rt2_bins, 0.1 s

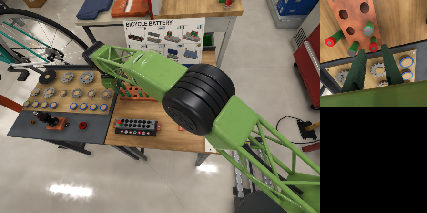R 1135 119 80, 0 0 -100, -64 77 0, 30. Camera 595 225 727, 41 -25 -88, -69 -71 -12

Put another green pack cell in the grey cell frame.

0 128 128 127 128 128 128 181
